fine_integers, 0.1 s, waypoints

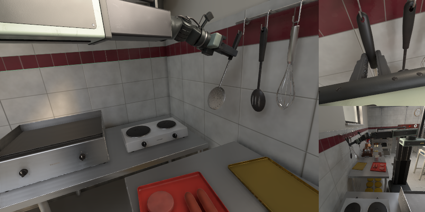R 349 -883 472, 0 -92 -39, -100 0 0, 21. Camera -190 -343 471, 90 -32 -28, -36 -93 -9
34941,-88318,47197,14940,-14949,9900,2086

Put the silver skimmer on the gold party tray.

34943,-86930,48083,14653,-14691,10160,1375
